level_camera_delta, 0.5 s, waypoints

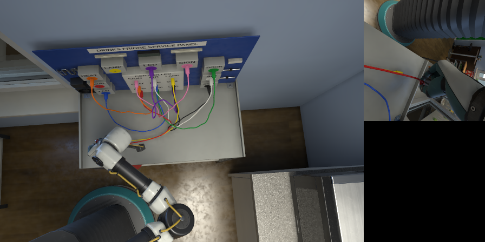R -319 1148 119, -41 75 52, -40 37 -84, 0, tips 13 37 124, 19 58 126, 7 45 62, -10 43 55, -22 42 51. Base. Camera 1270, 0 98 18, 100 0 0

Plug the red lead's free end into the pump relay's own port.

R494469539525534479501t506515495i500485494m500500500r500500500l500500500 B500500500
